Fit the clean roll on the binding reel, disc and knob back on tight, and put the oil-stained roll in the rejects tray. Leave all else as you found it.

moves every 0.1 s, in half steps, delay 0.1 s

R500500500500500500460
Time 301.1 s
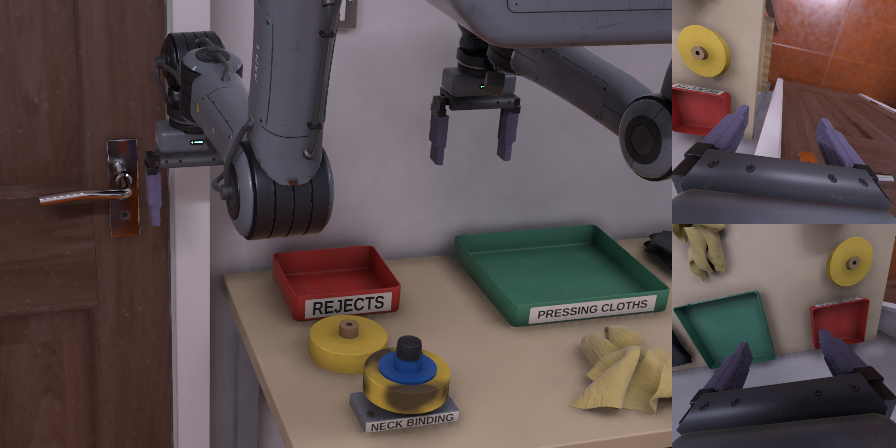C524 R554641627500600500404500471094e600601550 L459652589500600500404500471094e491604504

R502504488500504500500 L505500487
R505510468500512500500 L510500467
R509520440500522500500 L520502438
R510526418500530500500 L525502415
R513528406500534500500 L530502404
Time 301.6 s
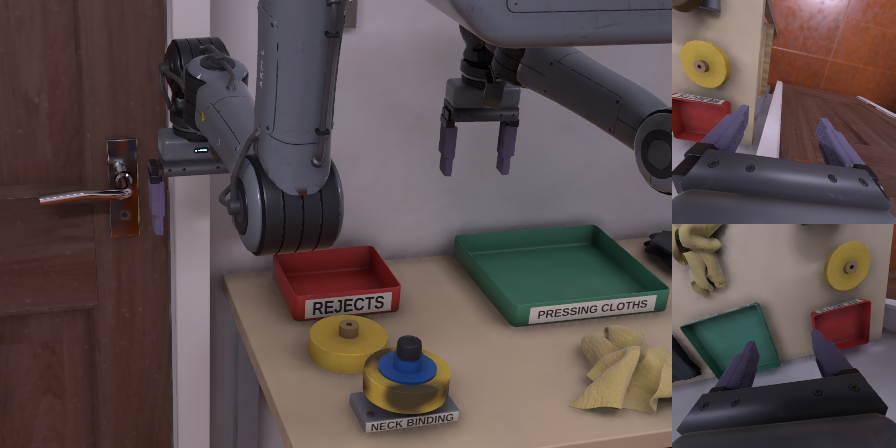C524 R556645612500600500400500490054e606603541 L463652573500600500404500471094e495604492

R515530402500536500500 L530500400
R515530402500536500500 L529500401
R513530401500536500500 L528500403
R513530401500536500500 L524500417
R513530401497536501500 L519500442
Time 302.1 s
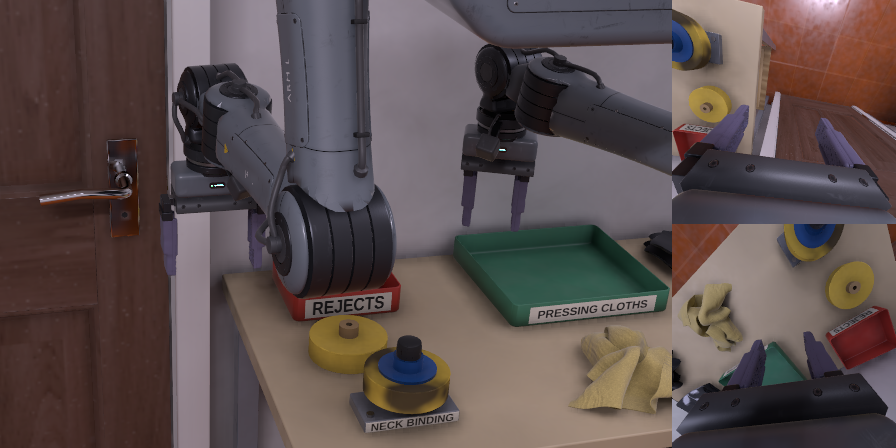C524 R559653587500600501402500521054e624604524 L470652550500600500404500471094e506599467

R512530403499536502500 L512500468
R512530403500536500500 L502500488
R514530404500536500500
R513530406500536500500
R511526412500532500500
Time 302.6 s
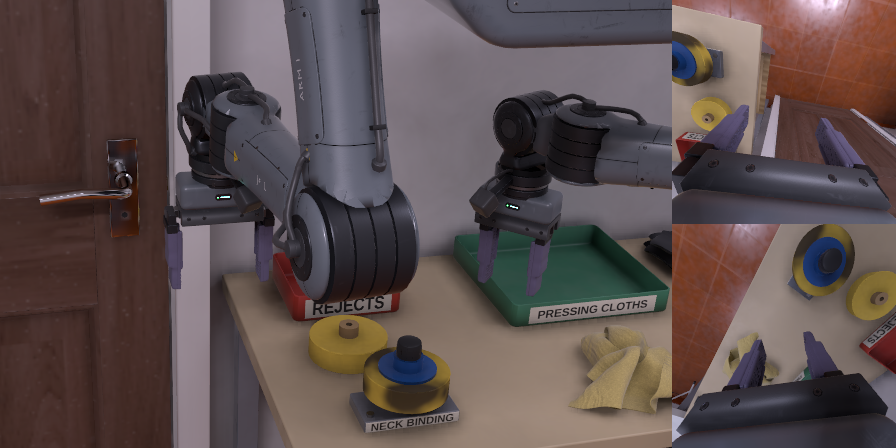C524 R563661560500600500416500554054e641599518 L472652546500600500404500471094e508597463

R510522430500526500500
R506520457498516499500 L500500500
R501520482497506501500
R498516496
R499506497500500500500
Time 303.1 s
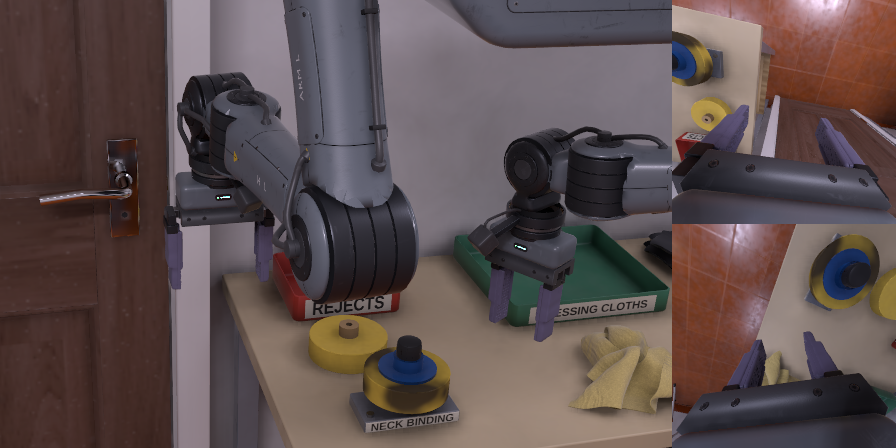C524 R564667549500600500424500564054e645597515 L472652545500600500404500471094e508597462

hold
R501500503
hold
B502504500
B507515500
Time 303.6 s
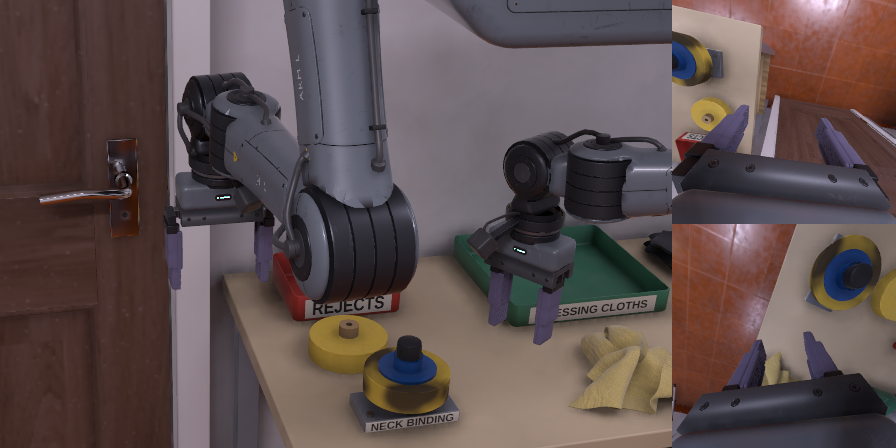C524 R564667549500600500424500565054e644597516 L472652546500600500404500471094e507597463

B514529500
B520541500
B523547500
R499500502 B523546501
B520540501
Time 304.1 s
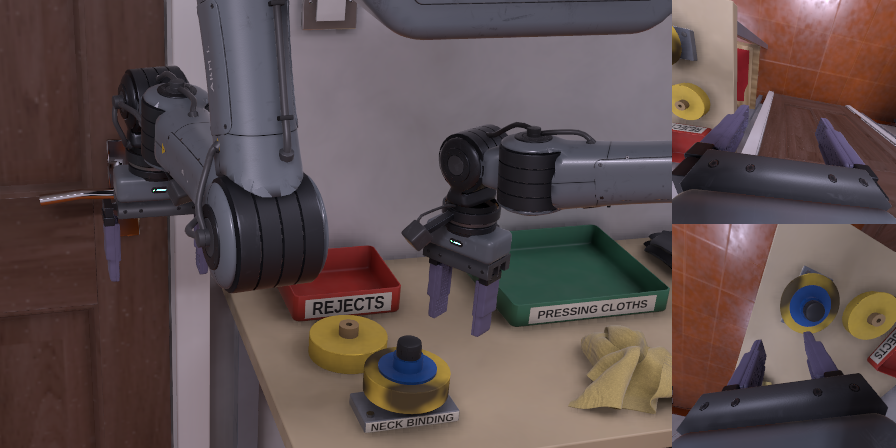C524 R537667554500600500424500564054e621597520 L445652550500600500404500471094e484597466

B515530500
B508516500
hold
hold
hold
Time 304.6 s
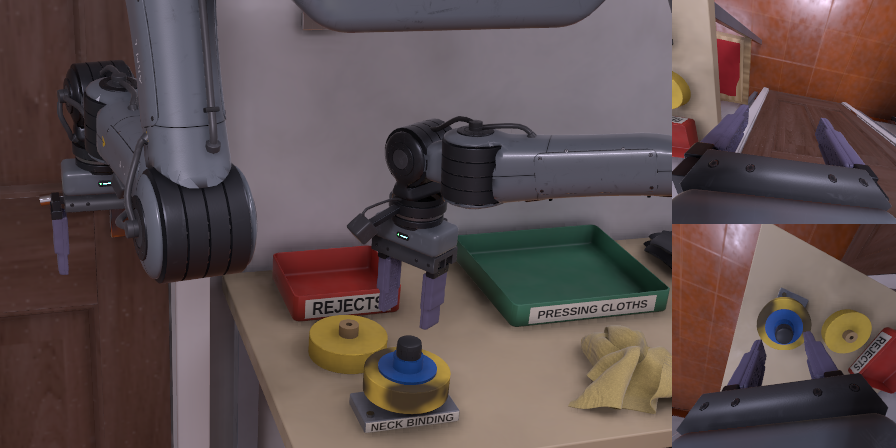C524 R531667555500600500423500564054e612597522 L439652551500600500404500471094e475597468

hold
hold
hold
R500522504
R498544511
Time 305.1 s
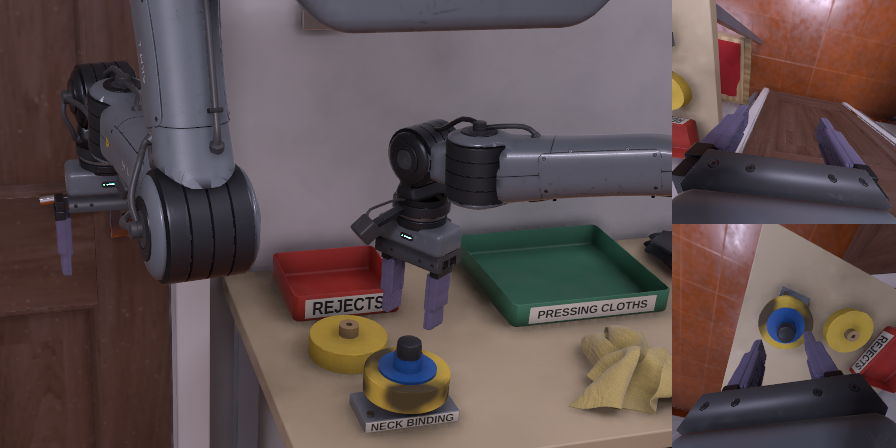C524 R531669556500600500424500564054e611597520 L439652551500600500404500471094e475597468

R499550506
R500548500500500500460
R501538498500500500460
R500524500500500500460
R500510500
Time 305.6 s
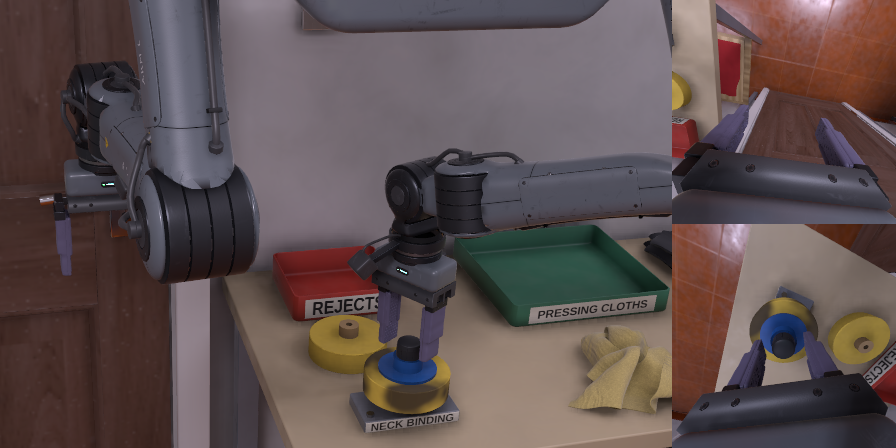C524 R531680557500600500424500564043e604598514 L438652551500600500404500471094e475597468

R500502500500500500460
R500500500500500500464
R499500502
hold
hold
R498500503502456501500
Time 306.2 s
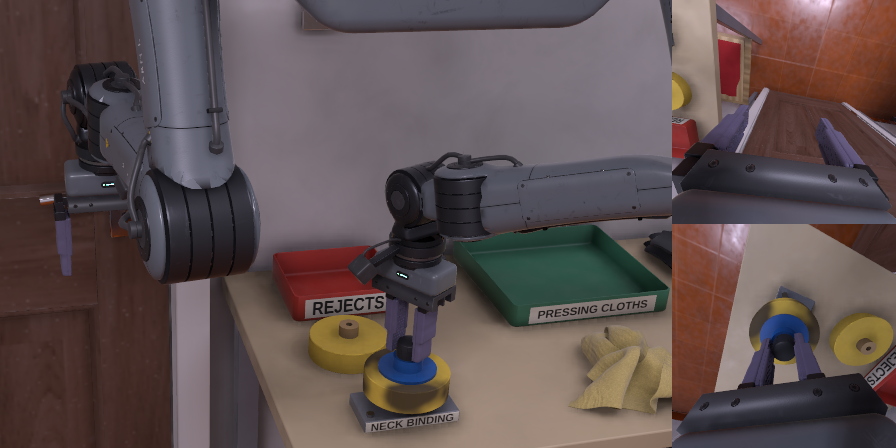C524 R531680556500600500421501561030e604598514 L438652551500600500404500471094e475597468

R498500503502414501500
R498500503500400500500
R498500503500398500500
R496500502502398501500
R495500504502398501500
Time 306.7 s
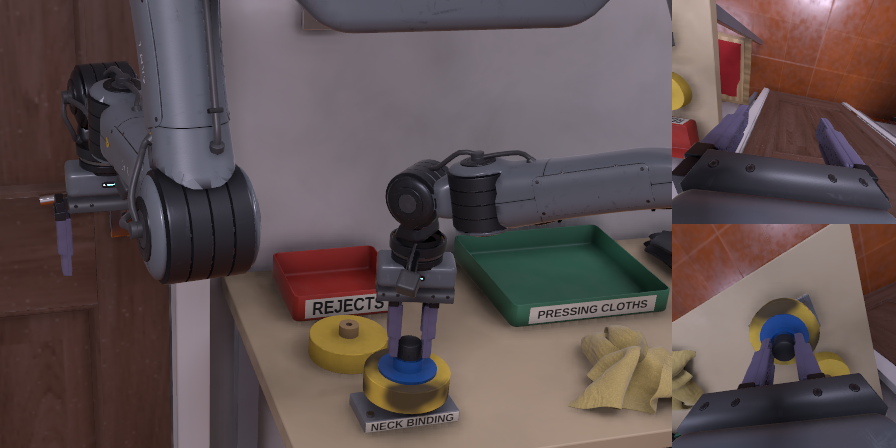C524 R531680556501600500402500480030e610598521 L439652551500600500404500471094e475597468

R495500504499398502500
R494500503499398502500
R494500503501398503500
R494500503501398503500
R492500502499398502500e501502551
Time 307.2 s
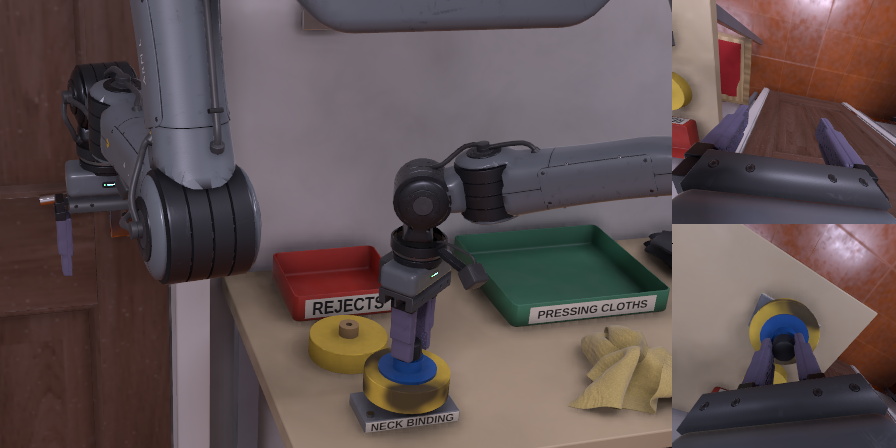C524 R532680556501600500460500408030e612598530 L439652551500600500404500471094e475597468

R492500502499398502500
R493500500499398502500
R493500500499400502500
R491500499499398502500
R492500498499398502500
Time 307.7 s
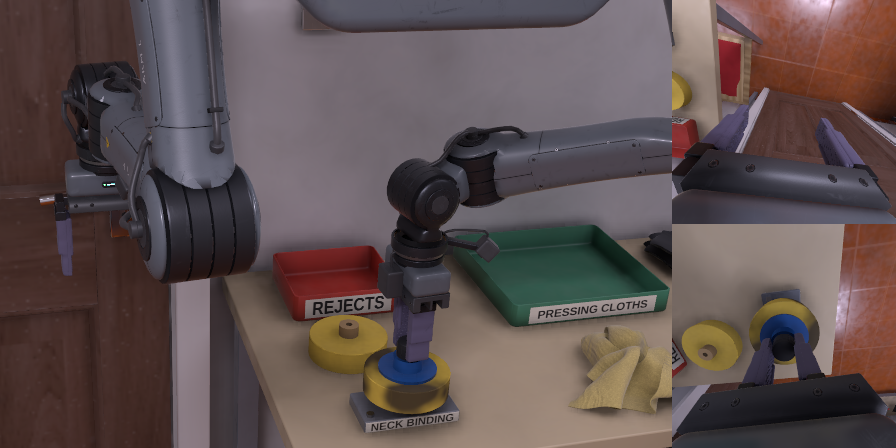C524 R532680557500600501561500421030e611597547 L439652551500600500404500471094e475597468

R492500498497398501500
R492500498497398501500
R495500497498398499500
R495500497500398500500
R495500497500398500500
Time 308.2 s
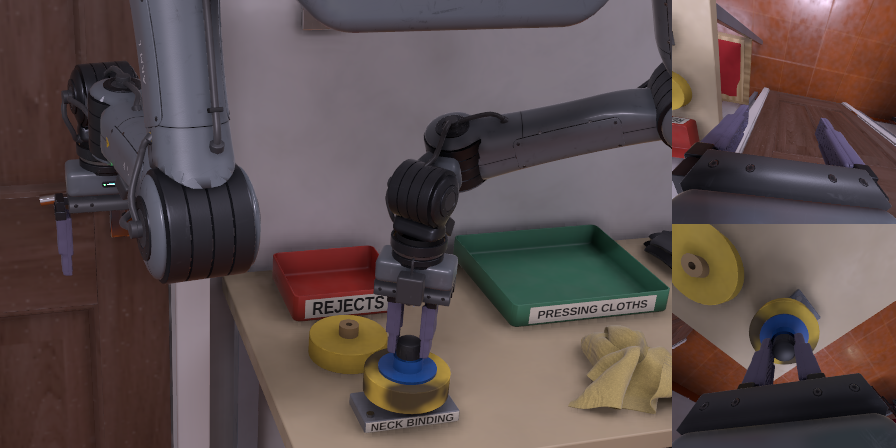C524 R531680557500600500600500505030e608594565 L439652551500600500404500471094e475597468

R496500495498398499513
R498500496498398499500
R498500496500408500500
hold
R500500500500506500500
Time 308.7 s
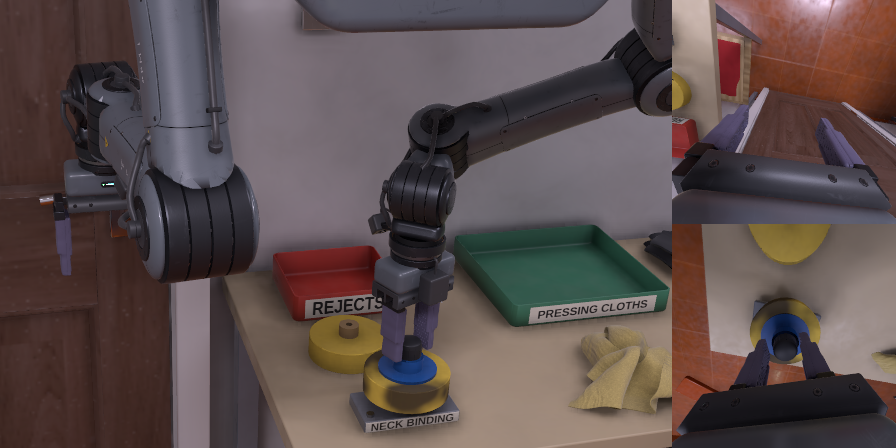C524 R531680557500600500575500567043e602589578 L438652551500600500404500471094e475597468

R501500498498558499500
R500500500500594500500
R500500500500606500500
R502500501500608500500
R500500500500608500500
